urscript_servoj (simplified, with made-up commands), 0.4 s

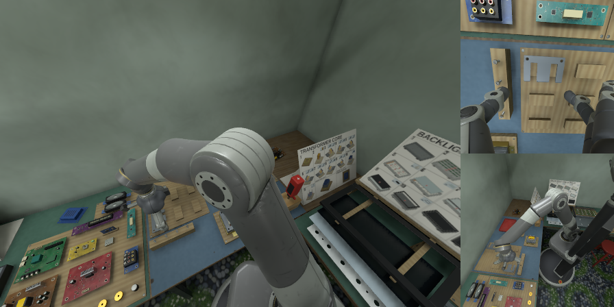R joints -58 30 14 97 -26 62 22, 273 527 81, 2 1 -100, 80 60 2, 103, tips 0 -65 176, 30 118 163, 0 62 178, -30 124 158. Torso joints 665. Base. Camera 21 173 734, 72 14 -68, 20 -98 0
servoj([-1.0145, 0.5274, 0.2358, 1.6959, -0.4624, 1.0825, 0.3859])
rq_move(82)
set_thumb([0.000, -0.065, 0.176])
set_index([0.030, 0.118, 0.163])
set_middle([0.000, 0.062, 0.178])
set_ring([-0.030, 0.124, 0.158])
set_torso([0.665])
set_base([0.000, 0.000, 0.0000])

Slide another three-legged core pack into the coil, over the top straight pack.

servoj([-1.0636, 0.6342, 0.2310, 1.5919, -0.4786, 1.0724, 0.4311])
rq_move(81)
set_index([0.030, 0.124, 0.157])
set_ring([-0.030, 0.126, 0.157])
set_base([0.000, 0.000, 0.0003])
